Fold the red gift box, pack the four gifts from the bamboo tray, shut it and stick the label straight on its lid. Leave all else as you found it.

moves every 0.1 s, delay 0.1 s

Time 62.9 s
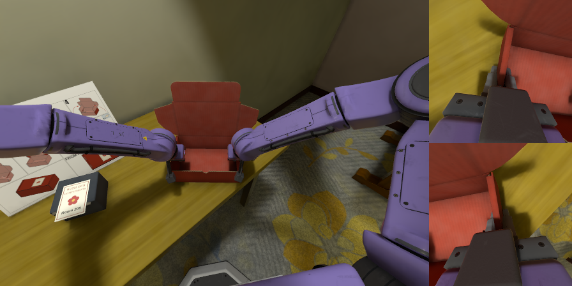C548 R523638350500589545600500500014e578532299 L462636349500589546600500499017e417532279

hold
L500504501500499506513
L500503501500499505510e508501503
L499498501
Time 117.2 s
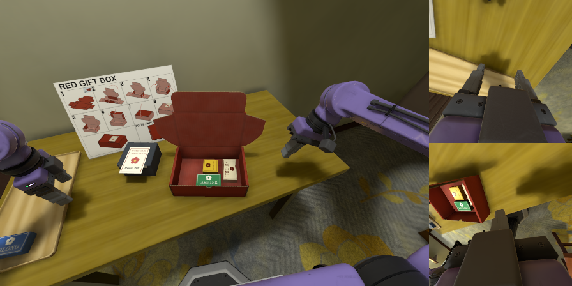C548 R556608331466594499594534499000e627562266 L385616302501600502546501411069e365571220

L429518482499517501500
L429520482500517502500
L430520482500516501500
L437519483500514502500
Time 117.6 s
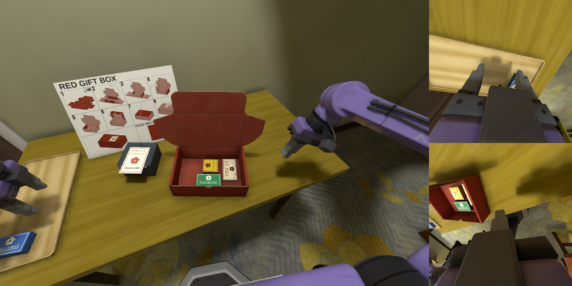C548 R556608331466594499594534499000e627562266 L364621297501600501529501404069e366580213

L448516486500512501500
L466511490
hold
L492502497499502501500
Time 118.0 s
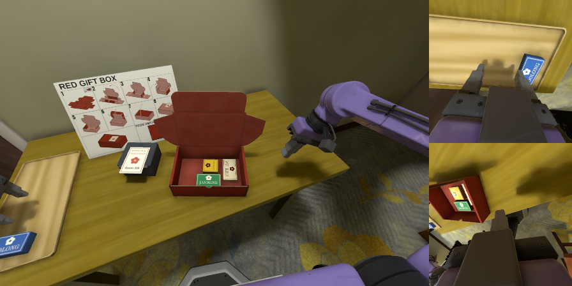C548 R556608331466594499594534499000e627562266 L351625293501600501520501402069e367584211

L497501499
hold
hold
B499500500
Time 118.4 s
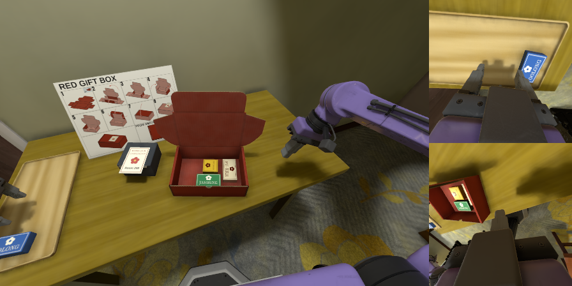C548 R556608331466594499594534499000e627562266 L351625293501600500519500402069e366583211

B490500500
B475500500
B460500500
B454500501
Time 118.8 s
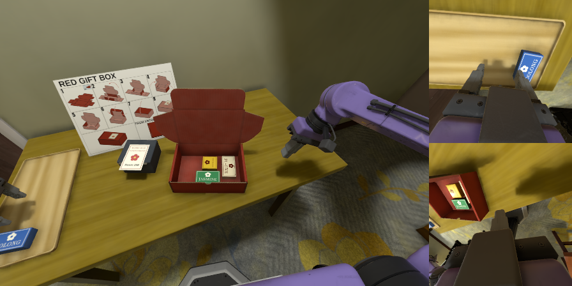C548 R556608331466594499594534499000e627561265 L351625292501600500519500402069e366583210

B459500501
B473500501
hold
hold
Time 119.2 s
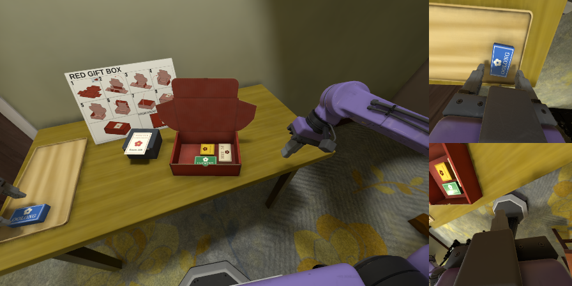C548 R556608332466594500594534499000e627562267 L350625293500600501519501402069e366584212

hold
hold
hold
hold
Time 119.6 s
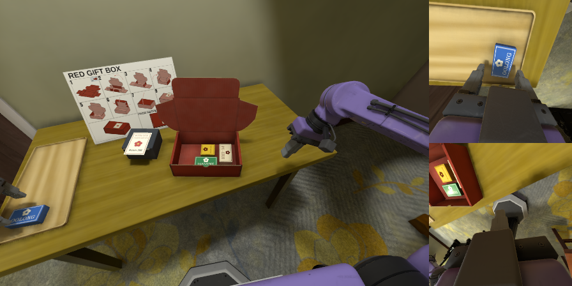C548 R556608331466594499594534499000e627562266 L350625293501600500519500402069e366583212

hold
hold
hold
hold
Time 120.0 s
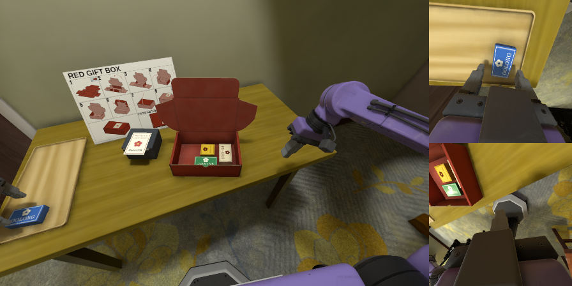C548 R556608331466594499594534499000e627562266 L351625293501600500519500402069e366583211

L500513498500500500497
L500525496
L500531496
L500528497500500501497
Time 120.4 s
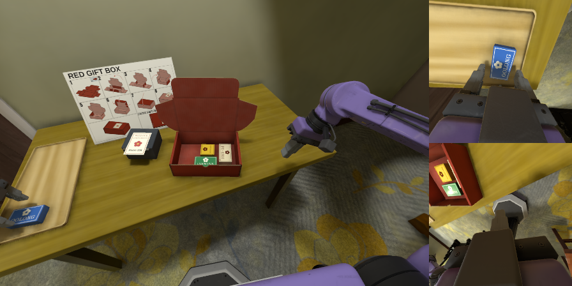C548 R556608331466594499594534499000e627562266 L350630292501600500519500402066e367585210

L500523499
L501520500
L501514500
hold
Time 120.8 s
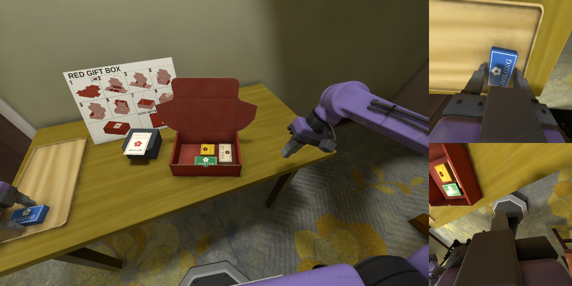C548 R556608331466594499594534499000e627562266 L351637292500600500519500402063e367587209

hold
L500501500500500500497
hold
L500500500500500500497
